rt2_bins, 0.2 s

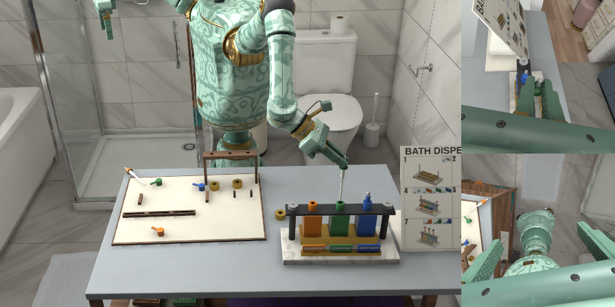R 443 -119 438, 0 0 -100, 0 -100 0, 110. L 3 772 289, -62 48 -62, 61 79 0, 12. Base. Camera 668 1741 1032, -29 -80 -53, -93 36 -3

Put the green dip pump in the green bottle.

0 128 128 128 128 128 128 0 127 126 125 128 128 128 237 128 128 128
